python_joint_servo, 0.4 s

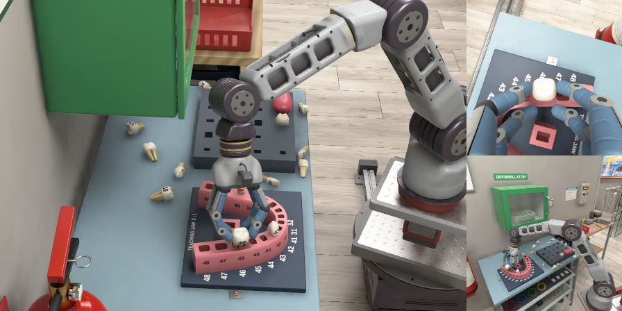R joints 33 28 79 22 65 9, 906 -279 92, 32 21 -93, 63 -78 4, 29, tips 18 -22 147, 18 23 147, -18 18 145, -18 -18 145. Torso joints 166. Base. Camera 1925 143 1100, -73 -32 -60, -41 91 3
arm.servo_j([0.576, 0.494, 1.383, 0.392, 1.130, 0.160])
arm.gripper.move(0.029)
arm.move_thumb(0.018, -0.022, 0.147)
arm.move_index(0.018, 0.023, 0.147)
arm.move_middle(-0.018, 0.018, 0.145)
arm.move_ring(-0.018, -0.018, 0.145)
torso.move(0.166)
base.move(0.000, 0.000, 0.000)

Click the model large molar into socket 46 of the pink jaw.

arm.servo_j([0.596, 0.484, 1.407, 0.396, 1.126, 0.135])
arm.gripper.move(0.014)
arm.move_thumb(0.018, -0.018, 0.146)
arm.move_index(0.018, 0.018, 0.146)
arm.move_middle(-0.018, 0.017, 0.145)
arm.move_ring(-0.018, -0.017, 0.145)
